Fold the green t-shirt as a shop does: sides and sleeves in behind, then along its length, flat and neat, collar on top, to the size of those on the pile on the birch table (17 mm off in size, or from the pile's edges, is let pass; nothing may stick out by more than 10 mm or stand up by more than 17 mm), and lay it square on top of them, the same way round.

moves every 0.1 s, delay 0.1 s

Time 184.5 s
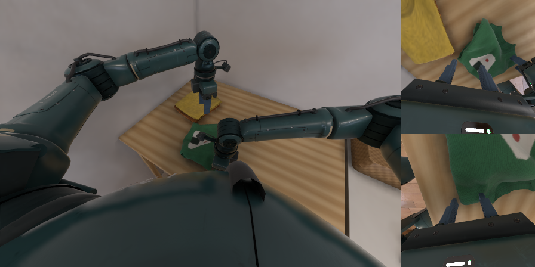C553 R518623302500600500531500595049e590546293 L503590353500600499532500405051e434546325 E514553

R500503500
R500503500
R500503500
R500503500
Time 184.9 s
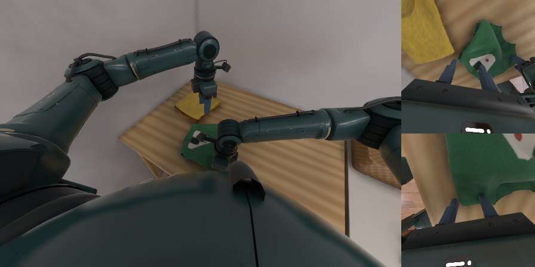C553 R518624302500600500531500595049e590547293 L503590353500600499532500405051e434546325 E514553

R500503500
R500503500
R500503500
R500503500
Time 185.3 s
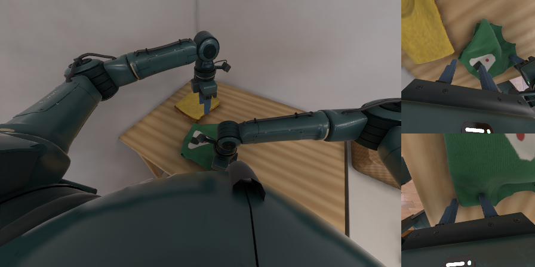C553 R518626302500600500531500595049e590548293 L503590353500600499532500405051e434546325 E514553

R500503500
R500503500
R500503500
R500503500
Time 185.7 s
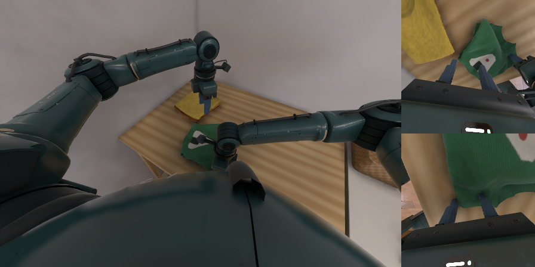C553 R518627303500600500531500595050e590549293 L503590353500600499532500405051e434546325 E514553

R500503500
R500504500
hold
R501503499
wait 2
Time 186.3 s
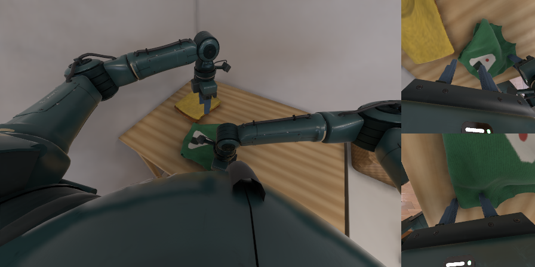C553 R518627303500600501531499595049e590549293 L503591353500600499532500405051e434546325 E514553

R501503500499500500494
hold
hold
R500503498
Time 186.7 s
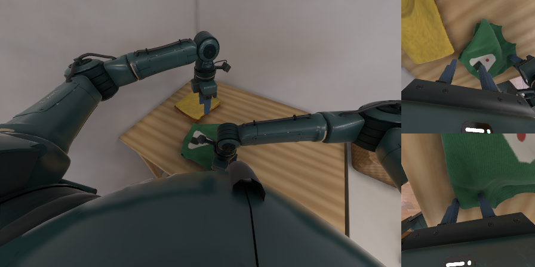C553 R518627303500600501531499595044e590549293 L503591353500600499532500405051e434546325 E514553

R500503498498500500495
hold
R500503498499500500500
hold
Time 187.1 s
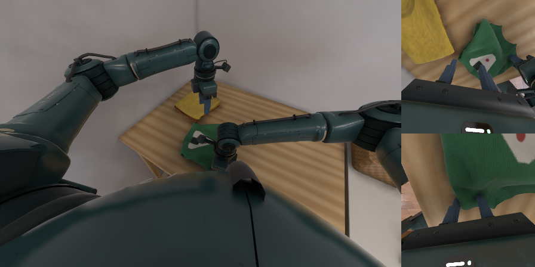C553 R518627303500600501531499595039e590549293 L503590353500600499532500405051e434546325 E514553

R500503498499500500494
hold
hold
hold
R500503498498500500495
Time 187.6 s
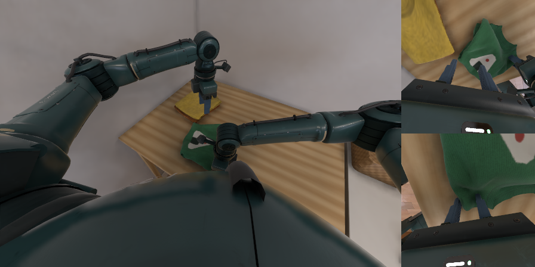C553 R518627303500600501531499595033e590549293 L503590353500600499532500405051e434546325 E514553

hold
R500503498499500500495
hold
hold
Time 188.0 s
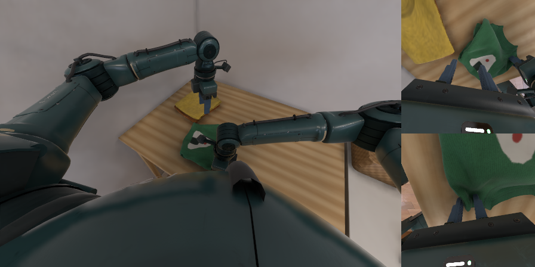C553 R518627303500600501531499595024e590549293 L503590353500600499532500405051e434546325 E514553

hold
R500504498499500500494
R500503498
R500503498498500500495
hold
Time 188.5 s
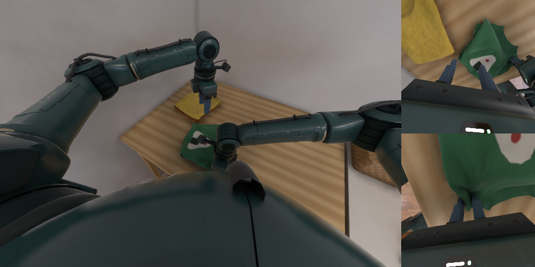C553 R518627303500600501531499595019e590549293 L503590353500600499532500405051e434546325 E514553

R500503498499500500495
hold
R500503498499500500496
hold
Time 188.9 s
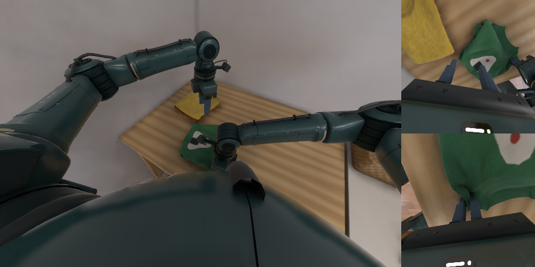C553 R518627303500600501531499595011e590549293 L503590353500600499532500405051e434546325 E514553

hold
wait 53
R502500499
R504497498
R505494498
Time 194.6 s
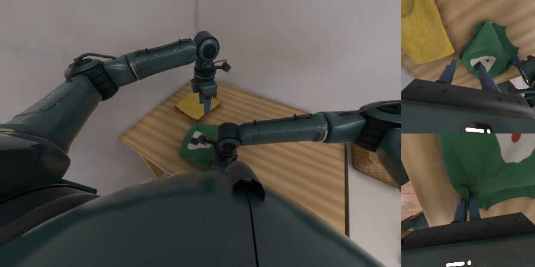C553 R519627302500600500531500595007e590549293 L503590353500600499532500405051e434546325 E514553

R505491498
R505490498
R506490498
R506490498
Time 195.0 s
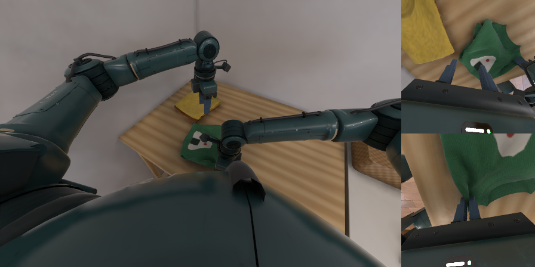C553 R521623301500600500531500595007e593547292 L503590353500600499532500405051e434546325 E514553

R507489498
R507489498
R508489498499500499500
R509490497
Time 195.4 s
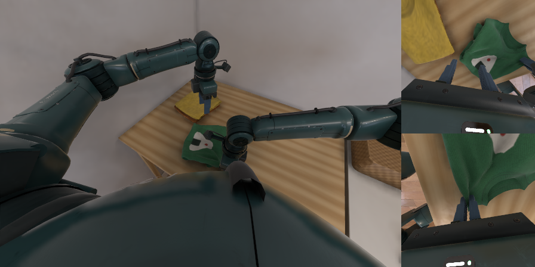C553 R524618301500600500531500595007e596544290 L503590353500600499532500405051e434546325 E514553

R509490497
R510490497
R511490497
R512491497
